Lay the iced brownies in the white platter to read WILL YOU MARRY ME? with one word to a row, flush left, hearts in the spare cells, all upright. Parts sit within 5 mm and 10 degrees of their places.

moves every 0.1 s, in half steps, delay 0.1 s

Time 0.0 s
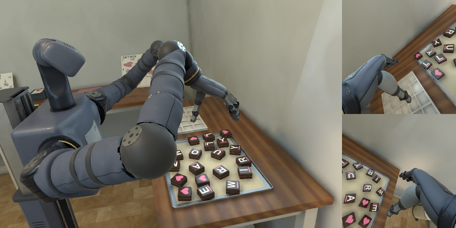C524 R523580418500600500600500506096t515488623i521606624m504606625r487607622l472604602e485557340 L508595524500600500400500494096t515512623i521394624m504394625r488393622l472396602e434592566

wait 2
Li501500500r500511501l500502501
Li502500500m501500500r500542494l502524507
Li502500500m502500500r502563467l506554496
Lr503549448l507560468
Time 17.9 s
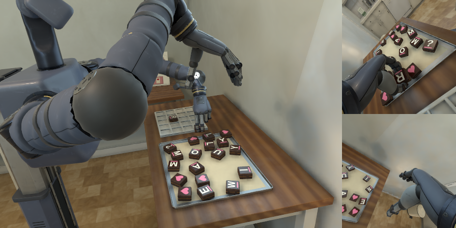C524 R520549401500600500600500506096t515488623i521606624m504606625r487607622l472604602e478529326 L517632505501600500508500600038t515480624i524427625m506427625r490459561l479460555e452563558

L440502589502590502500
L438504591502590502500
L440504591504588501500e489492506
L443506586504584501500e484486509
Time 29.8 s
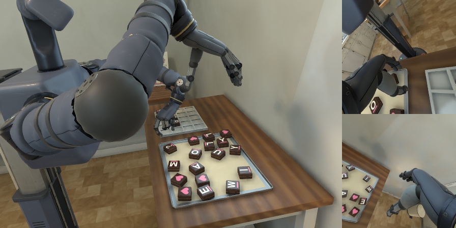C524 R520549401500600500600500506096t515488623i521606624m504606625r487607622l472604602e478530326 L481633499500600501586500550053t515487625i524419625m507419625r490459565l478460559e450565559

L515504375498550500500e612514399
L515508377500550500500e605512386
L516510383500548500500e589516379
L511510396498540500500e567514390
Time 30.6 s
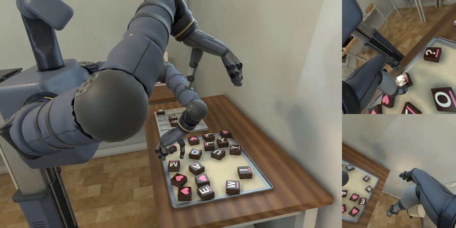C524 R521549401500600500600500506096t515488623i521606624m504606625r487607622l472604602e478530326 L488636454499600501599501489053t515487625i524419625m507419625r490459565l478460559e486571518

L500502498
L500500500
hold
L500502500
L500512500
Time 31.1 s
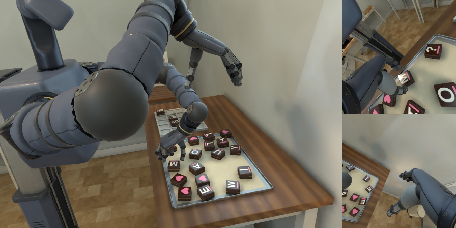C524 R520549401500600500600500506096t515488623i521606624m504606625r487607622l472604602e478530326 L488637452500600500599500487053t515487625i524419625m507419625r490459565l478460559e487571516

L500524500t500496500i500503500m500503500
L500528500i500502500m500502500
L500526500i500503500m500503500
L500518500t500495500i500505500m500505500
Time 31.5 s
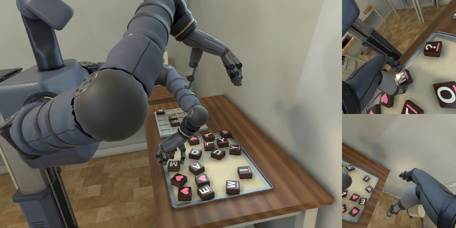C524 R520549401500600500600500506096t515488623i521606624m504606625r487607622l472604602e478530326 L488641452500600500599500487049t515485625i524421625m507421625r490459565l478460559e487574515

L498510500
L500504500t500496500i500505500m500505500
L500502500t500498499i500501500m499500500
L500502500t500495499m500501500r500500499l501500499
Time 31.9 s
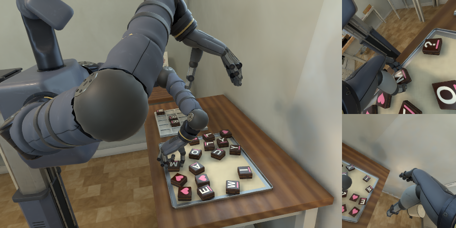C524 R520549401500600500600500506096t515488623i521606624m504606625r487607622l472604602e478530326 L488644452500600500599500487041t515482625i524426625m507426625r490459565l478460559e487575515

Lr500500497l501500498
L500502500i500502500m500502500l500500497
Lr500500497
hold
Ll501500499
L500500502r500499499
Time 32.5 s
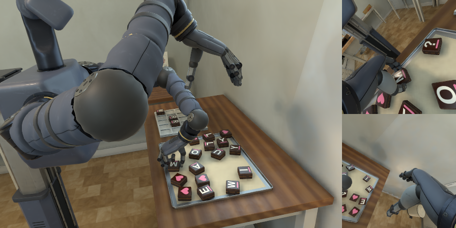C524 R520549401500600500600500506096t515488623i521606624m504606625r487607622l472604602e478530326 L488644452500600500599500487040t515480624i524426625m506426625r490459562l478460556e487575515

L500488502
L500474502
L499462506500496500500t501496500i499503500m500503499e500474514
L499456518500492500500
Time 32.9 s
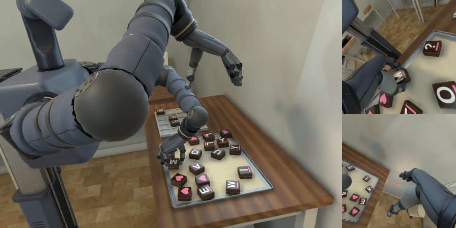C524 R521549401500600500600500506096t515488623i521606624m504606625r487607622l472604602e478530326 L488640453500600500599500487039t515480624i524426626m506426626r490459561l479460555e487574516

L500458547500482500500
L497466575500470500500
L497480601500460500500e439480609
L498492619500452500500e419480618
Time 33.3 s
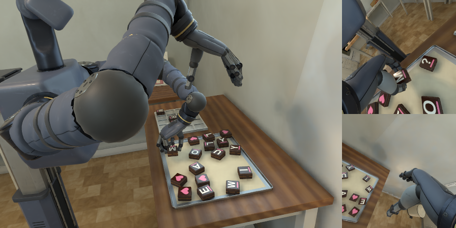C524 R521549401500600500600500506096t515488623i521606624m504606625r487607622l472604602e478530326 L487632465500600500600500505038t515480625i523427626m506427625r490459561l479460555e482569528

L497498627500450500500e406484612
L497498627500450500500
L497498627500450500500t499496499i500502499
L497500627500450500500
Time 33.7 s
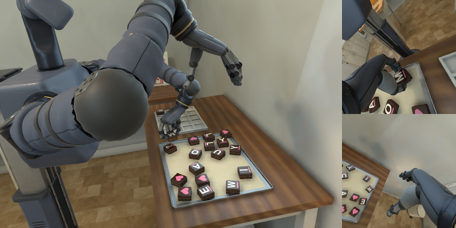C524 R520549402500600500600500506096t515488623i521606624m504606625r487607622l472604602e478530326 L487632493500600500591500542038t515480625i523427626m506427625r490459561l479460555e461565552

L499502628500450500500
L499500628502450500500
L497500627502448502500e417482533
L497500627500448500500
